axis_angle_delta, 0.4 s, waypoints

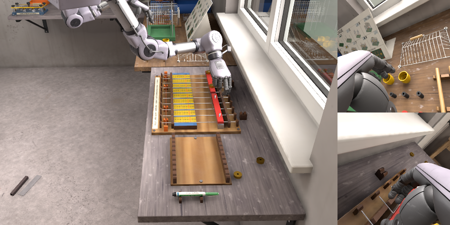R 497 -346 71, 0 0 -100, -22 -98 0, 36, tips 15 21 124, 23 72 125, 5 72 125, -11 40 66, -27 38 59. L 489 385 190, 0 0 -100, -100 0 0, 96, tips 15 12 123, 26 -105 124, 5 -106 125, -16 -106 122, -40 -102 103. Base. Camera -342 -1292 743, 43 73 -53, 86 -52 -1

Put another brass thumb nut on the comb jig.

right position: -0.2 0.2 -0.1; rotation: -0.01 1.00 -0.05 0.1; gripper: 3.6; thumb: 0.0 0.0 0.0; index: 0.0 0.0 0.0; middle: 0.0 0.0 0.0; ring: 0.0 0.0 0.0; little: 0.0 0.0 0.0
left position: -0.2 0.2 0.0; thumb: 0.0 0.0 0.0; index: 0.0 0.0 0.0; middle: 0.0 0.0 0.0
base: 0.1 -0.1 -0.7
